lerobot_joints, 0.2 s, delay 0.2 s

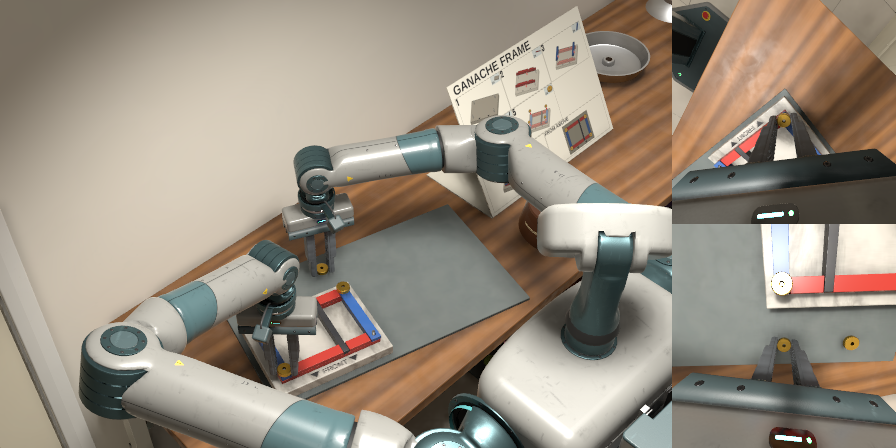R joints 81 19 -88 76 -98 87 82, 694 -86 24, 0 0 -100, 42 91 0, 24. L joints 102 34 -113 116 -88 71 -145, 531 142 67, 0 0 -100, 70 71 0, 25. Torso joints 657. Base. Camera -299 698 1413, 54 -45 -71, -66 -75 -3
{"right_j1.pos": 80.8, "right_j2.pos": 19.2, "right_j3.pos": -87.9, "right_j4.pos": 76.2, "right_j5.pos": -98.4, "right_j6.pos": 87.1, "right_j7.pos": 81.6, "right_grip.pos": 19, "left_j1.pos": 101.5, "left_j2.pos": 33.5, "left_j3.pos": -112.7, "left_j4.pos": 115.6, "left_j5.pos": -88.2, "left_j6.pos": 71.2, "left_j7.pos": -144.7, "left_grip.pos": 20, "t1.pos": 657.5, "forward.pos": 0.0, "left.pos": 0.0, "turn_left.pos": 0.0}

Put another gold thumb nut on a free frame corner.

{"right_j1.pos": 80.8, "right_j2.pos": 19.2, "right_j3.pos": -87.9, "right_j4.pos": 76.3, "right_j5.pos": -98.4, "right_j6.pos": 87.1, "right_j7.pos": 81.7, "right_grip.pos": 0, "left_j1.pos": 101.3, "left_j2.pos": 33.5, "left_j3.pos": -112.4, "left_j4.pos": 115.6, "left_j5.pos": -88.2, "left_j6.pos": 71.5, "left_j7.pos": -154.0, "left_grip.pos": 31, "t1.pos": 657.3, "forward.pos": -0.1, "left.pos": -0.1, "turn_left.pos": 0.0}
